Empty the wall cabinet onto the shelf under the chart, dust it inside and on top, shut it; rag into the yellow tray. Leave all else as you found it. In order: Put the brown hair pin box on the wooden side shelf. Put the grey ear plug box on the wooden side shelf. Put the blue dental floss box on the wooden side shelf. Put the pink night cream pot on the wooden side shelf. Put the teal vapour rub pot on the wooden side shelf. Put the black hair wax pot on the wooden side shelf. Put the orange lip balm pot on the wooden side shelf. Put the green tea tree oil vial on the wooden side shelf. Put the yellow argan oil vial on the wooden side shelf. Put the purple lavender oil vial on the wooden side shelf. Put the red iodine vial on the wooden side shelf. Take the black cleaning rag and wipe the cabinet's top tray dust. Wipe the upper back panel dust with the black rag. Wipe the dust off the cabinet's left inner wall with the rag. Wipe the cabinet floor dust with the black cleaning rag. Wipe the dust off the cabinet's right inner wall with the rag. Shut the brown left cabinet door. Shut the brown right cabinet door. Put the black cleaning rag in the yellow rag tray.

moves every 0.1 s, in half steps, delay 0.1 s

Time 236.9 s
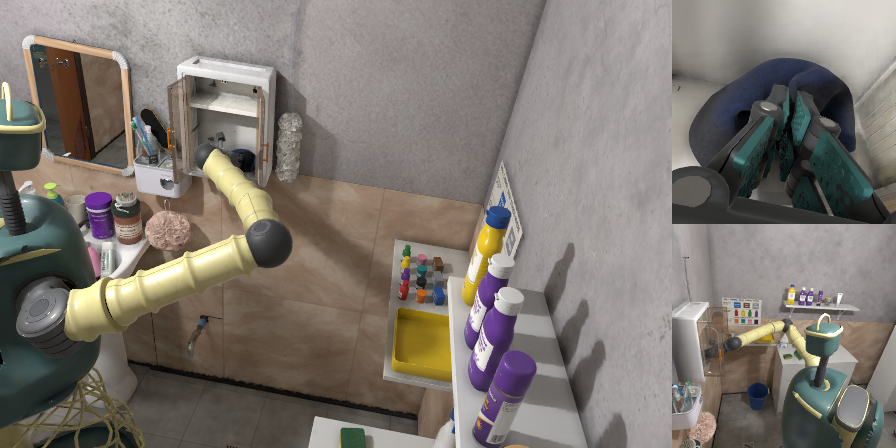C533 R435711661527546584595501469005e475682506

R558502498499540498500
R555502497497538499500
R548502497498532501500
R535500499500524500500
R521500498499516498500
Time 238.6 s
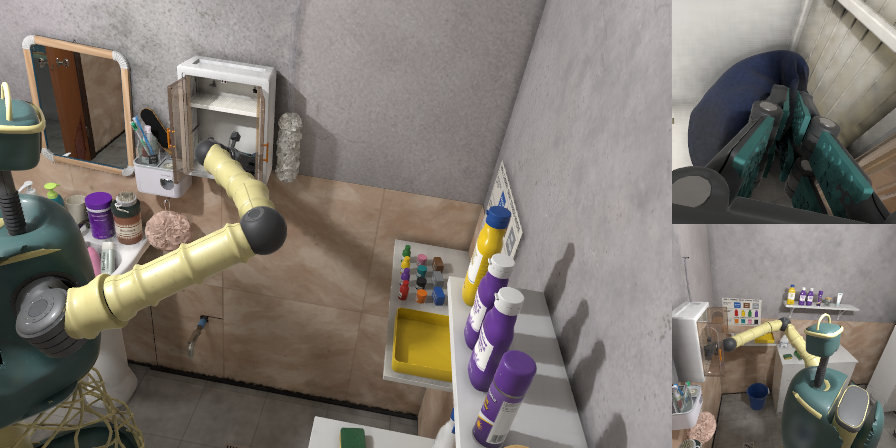C533 R451712660556546569577500437005e471678512

R499506534498496501500
R488506529500490500500
R473504520500480500500
R457504514500470500500
R444504513500464500500
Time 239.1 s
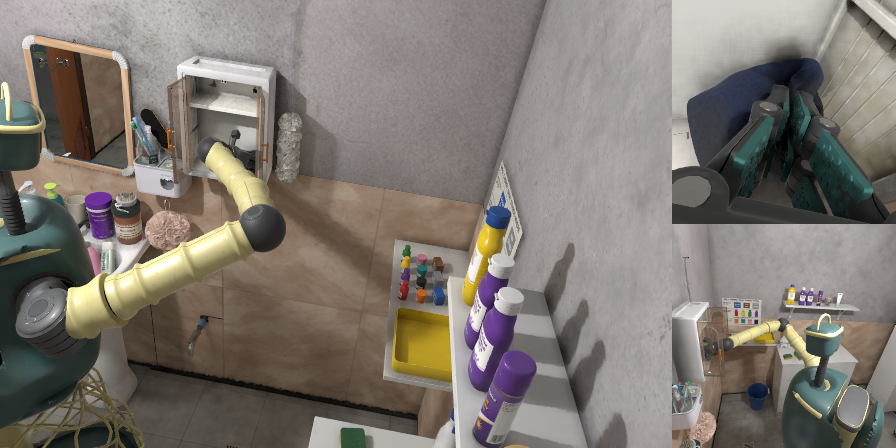C533 R449712665551546572582500442005e471679516

R438504512498462501500
R435504514498460501500e515522486
R437504513501458502500
R438504512501458502500
R437502510500458500500
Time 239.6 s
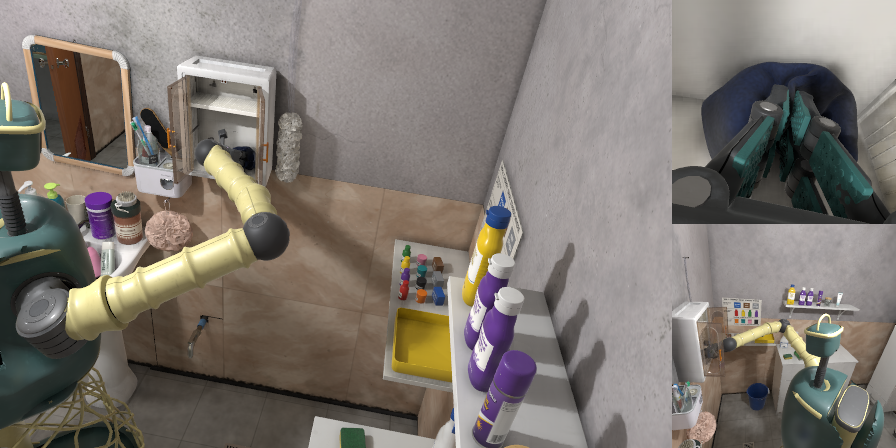C533 R434712668525547585596500472005e473682512

R436502511498458501500
R436502511499458503500
R436502511501458502500
R438502512500458500500e500510512
R438502512500460500500
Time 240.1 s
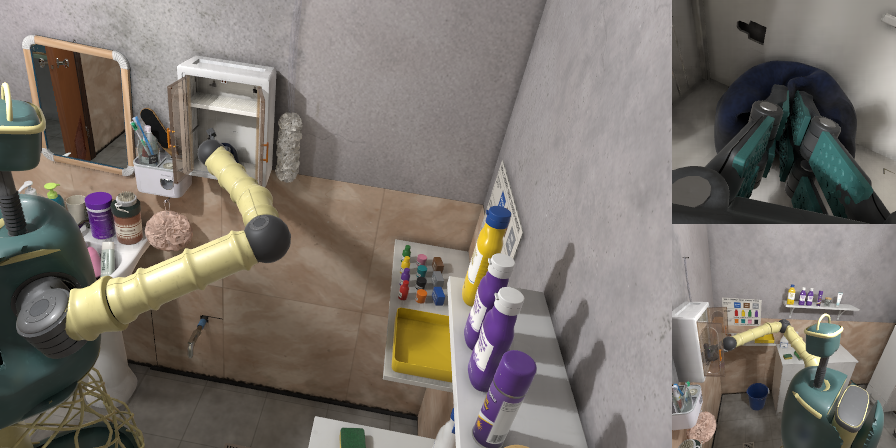C533 R417712670493547588600500508005e474683512

R440504511501462502500
R453502505501470502500
R468500495500478500500
R480502480
R493502471501500502500
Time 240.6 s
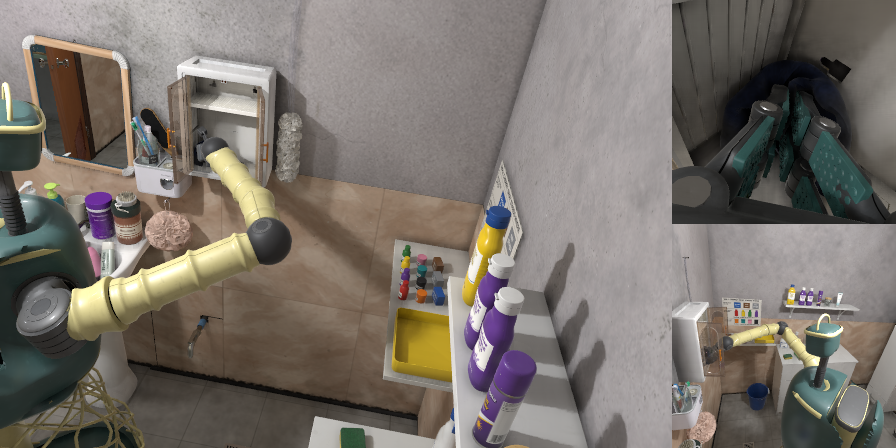C533 R405712671469547582593500536005e474688516

R512500475501510502500
R530502487500520500500
R546502496497528499500
R554502498497534499500
R557502496500538500500
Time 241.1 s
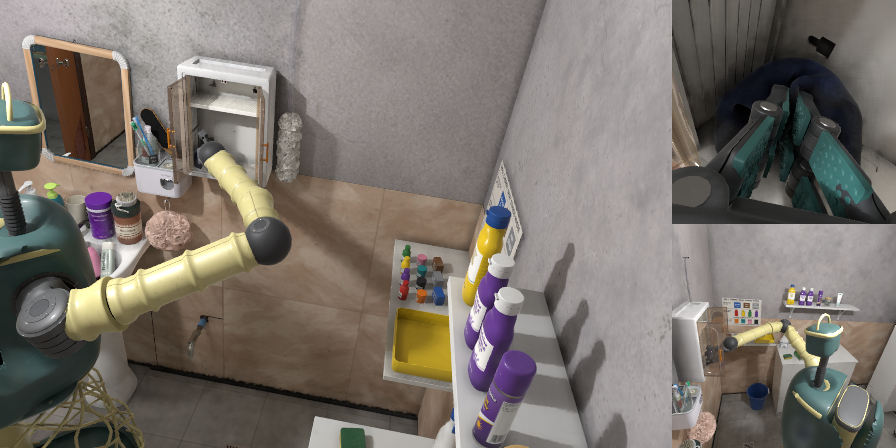C533 R410712667479547586597500523005e474682509

R560502497500540500500
R561500498500540500500
R561502498500540500500
R560502497499540498500
R559502495499540498500
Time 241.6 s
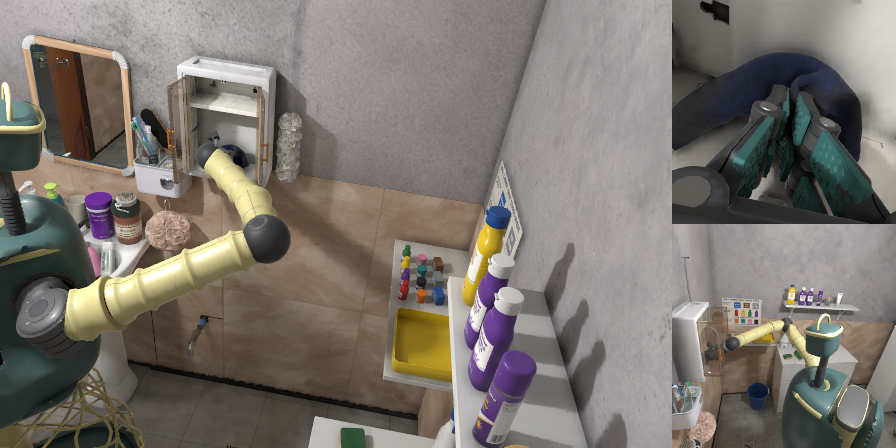C533 R427712665510546588599501488005e474680507

R559502495500540500500
R558502498500540500500
R555502497499538498500
R551502498497536499500
R539500498500528500500
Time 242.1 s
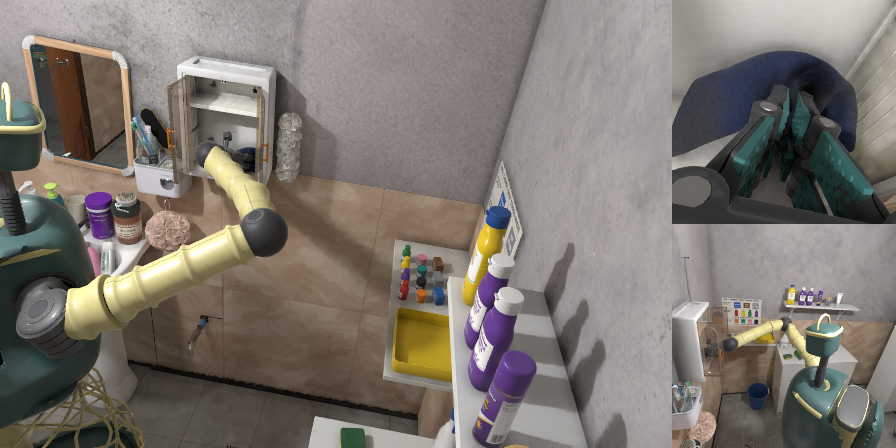C533 R443712664540546579589500455005e472677510

R521494498502518499500
R498478501503504498500
R478464503506492494500
R473464503504486488500
R479476502499486484500e497490492
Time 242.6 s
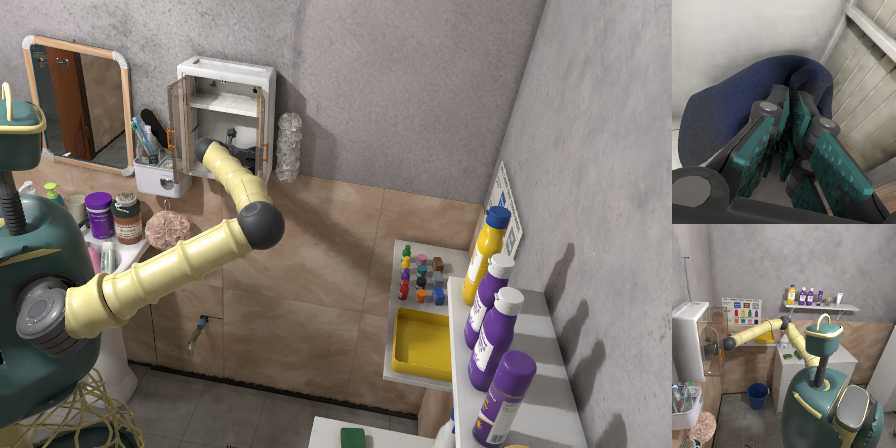C533 R446708663549543576584500445005e469674512

R489490502495490482500e496490498
R497498502491492479500
R498500501489492476500
R497502499487490473500
R500504500486490468500
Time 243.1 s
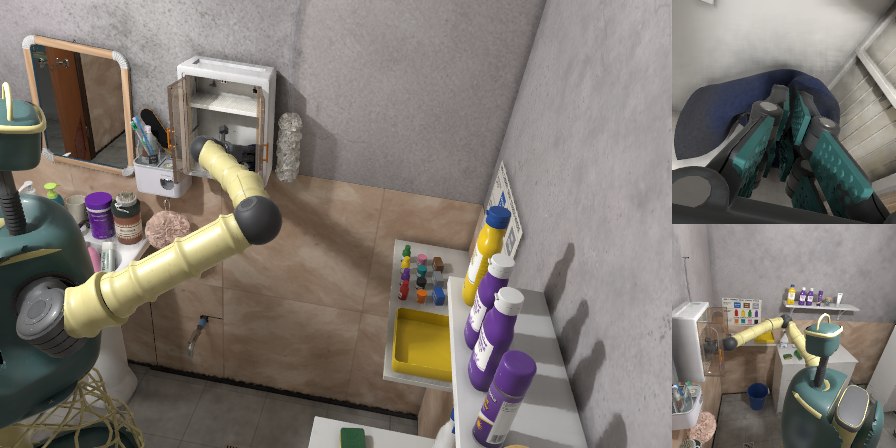C533 R443705664549539578587481455005e467670512

R501502502485490467500
R500504500482490466500
R498504501484490468500
R498502501485490467500
R500502500485490467500
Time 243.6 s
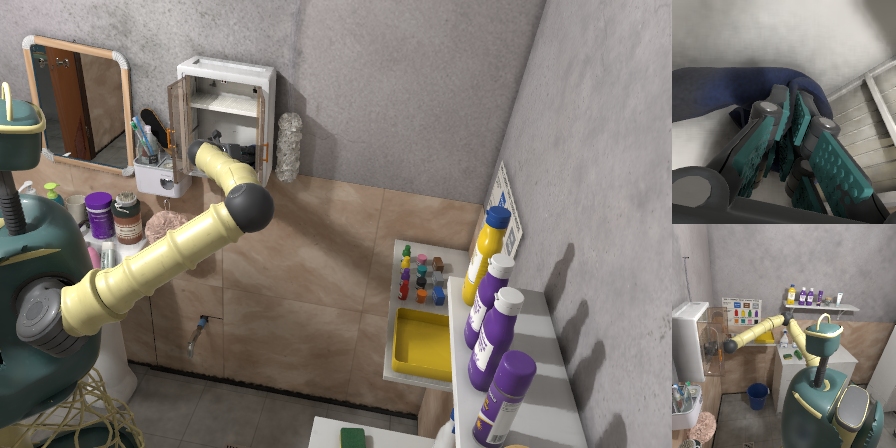C533 R443706664552535578580450468005e462662512

R500504500485490467500
R500502500484490468500
R500504500482490466500
R500504500485490467500
R498504501485490467500
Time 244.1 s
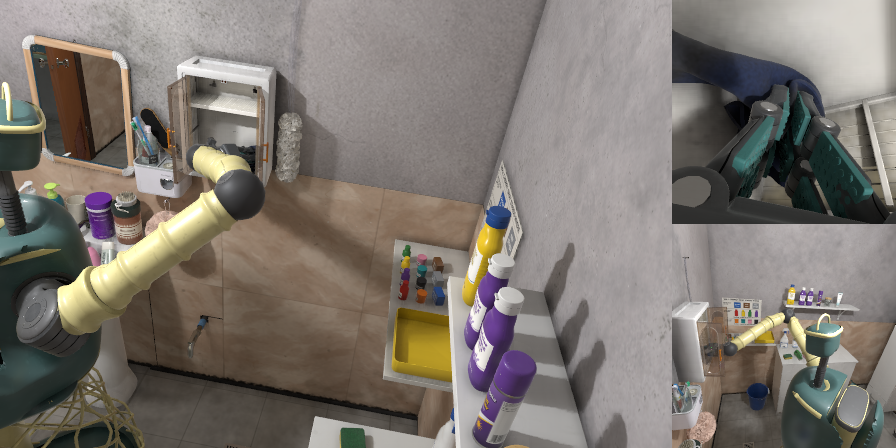C533 R444707664555529578562423485005e457654513

R501502502484490468500
R498502501484490468500
R498502501485490467500
R500502500485490467500
R501506502484490468500
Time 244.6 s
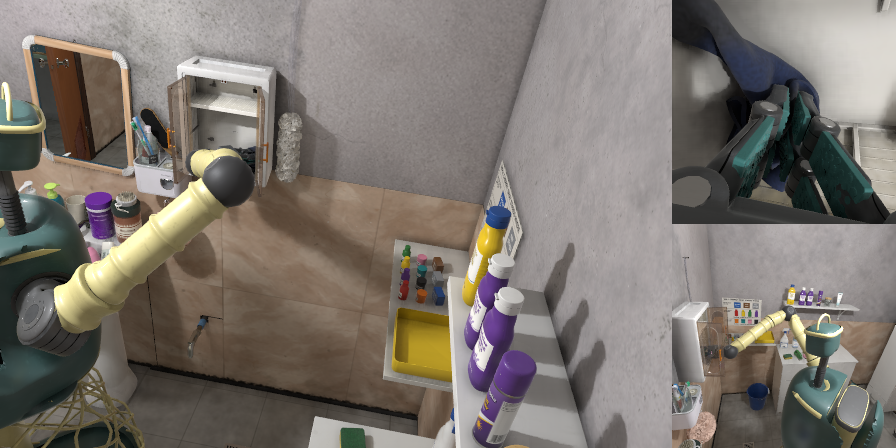C533 R444707664556523580536407502005e450647515

R505510504485492469500
R511516505487496473500
R520520508491500482500
R527522511497506492500
R529514505
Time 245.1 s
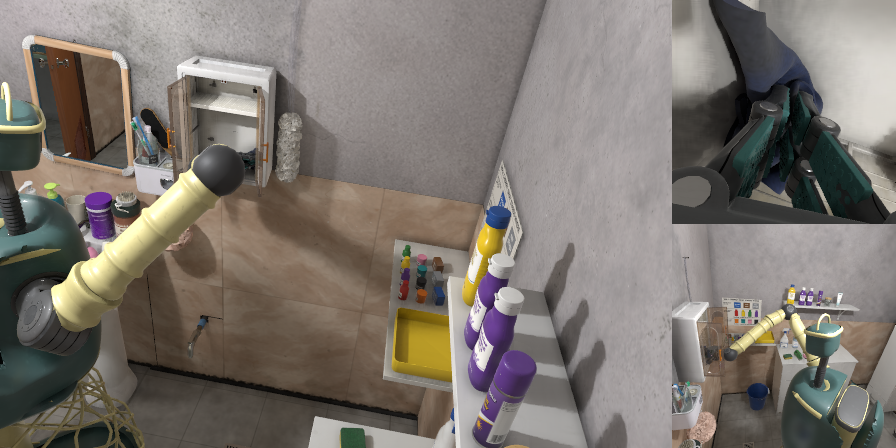C533 R446711665556519580512402516005e445643518

R526506500
R516502499
hold
R510504501
hold
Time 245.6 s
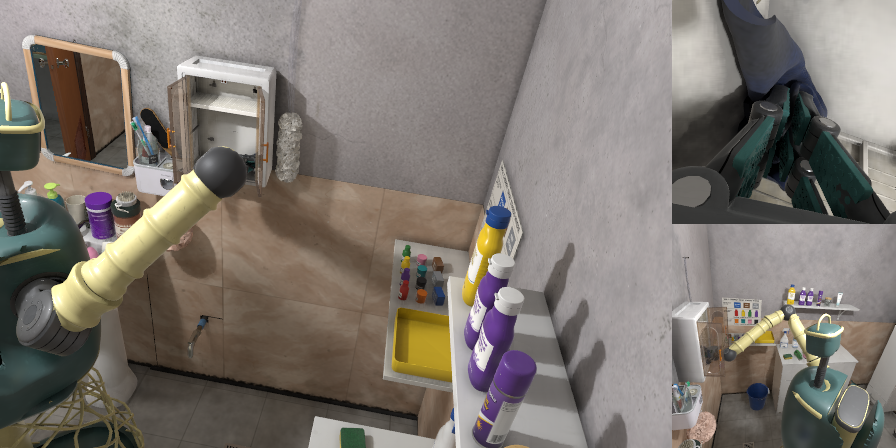C533 R450712666558519579511402515005e446645519

hold
R507502493498506501500
R505502482498512501500
R504500473500516500500
R502494470503516498500
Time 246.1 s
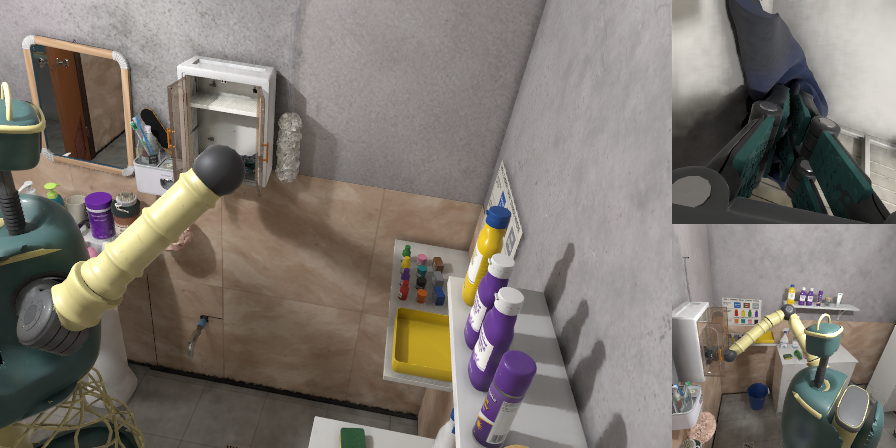C533 R450713664561519577512402515005e445644519

R502476477507512493500
R504456488512506490500
R507444496517504486500
R507442500518502483500
R508458512514496488500
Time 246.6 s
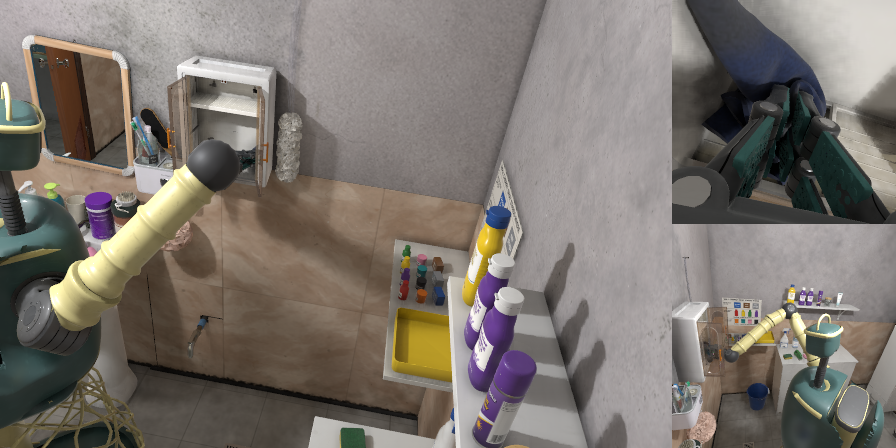C533 R449703660567507574505400505005e442640518

R510476522507490493500
R511490524503490498500
R509496518502492499500
R506498498502500499500
R504500481500510500500
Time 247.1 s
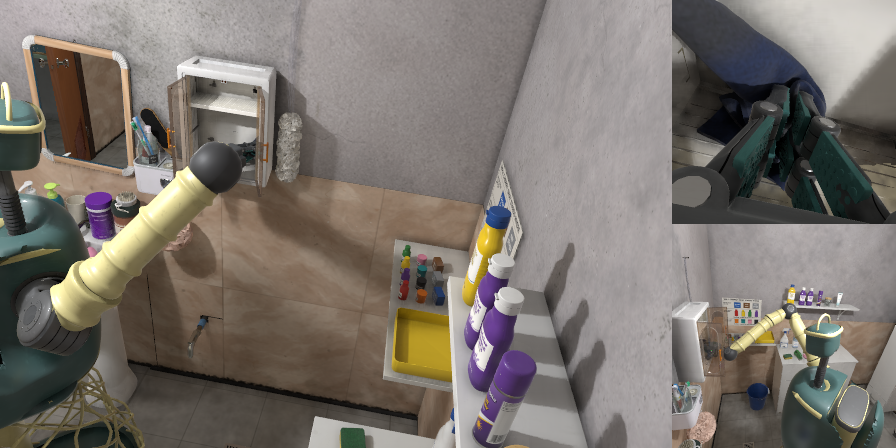C533 R450699664562500578500400501005e443641518

R503508476498512504500e496496501
R503520479494512506500e498500501
R504542488488508510500e502504506
R505558497484504515500e504508507
R507554503485500514500e506510506
